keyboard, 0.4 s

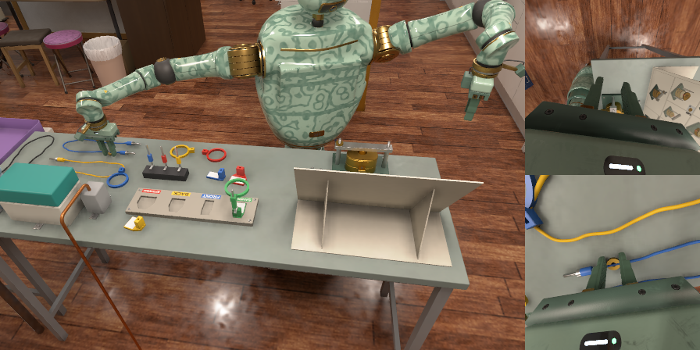R -601 843 1079, 0 100 1, -98 0 18, 23. L 562 610 908, 0 100 0, -41 1 -91, 33. Base. Camera 855, -3 67 74, 100 4 0

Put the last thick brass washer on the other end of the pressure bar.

R> a3 s14 x23
